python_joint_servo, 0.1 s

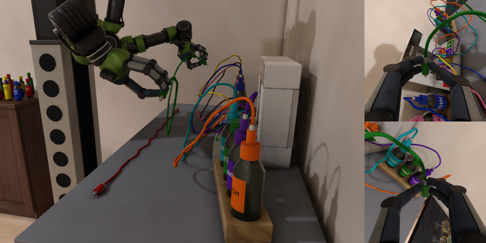R joints 70 -18 126 38 -112 -36, 352 -430 282, 91 -2 -41, 34 -52 78, 10, tips 0 -15 145, 12 11 146, -12 13 147. L joints 17 -21 126 45 -106 -43, 404 109 303, 57 -79 -23, -50 -11 -86, 11, tips 0 15 144, 12 -12 146, -12 -13 147. Torso joints 764. Base. Camera 483 -1061 396, -13 95 -29, 99 13 0
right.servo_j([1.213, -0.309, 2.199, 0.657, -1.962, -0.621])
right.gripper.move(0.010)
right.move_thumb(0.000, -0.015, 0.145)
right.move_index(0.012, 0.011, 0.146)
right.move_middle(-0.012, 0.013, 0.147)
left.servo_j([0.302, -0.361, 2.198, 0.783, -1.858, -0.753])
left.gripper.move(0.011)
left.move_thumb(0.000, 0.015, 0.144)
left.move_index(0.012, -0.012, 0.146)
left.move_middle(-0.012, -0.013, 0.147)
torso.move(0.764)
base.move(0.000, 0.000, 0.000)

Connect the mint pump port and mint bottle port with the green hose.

right.servo_j([1.178, -0.313, 2.194, 0.770, -1.927, -0.481])
right.gripper.move(0.000)
right.move_thumb(0.000, -0.005, 0.141)
right.move_index(0.012, 0.004, 0.144)
right.move_middle(-0.012, 0.004, 0.144)
left.servo_j([0.069, -0.403, 2.089, 0.957, -1.607, -0.701])
left.gripper.move(0.000)
left.move_thumb(0.000, 0.005, 0.140)
left.move_index(0.012, -0.005, 0.143)
left.move_middle(-0.012, -0.004, 0.143)
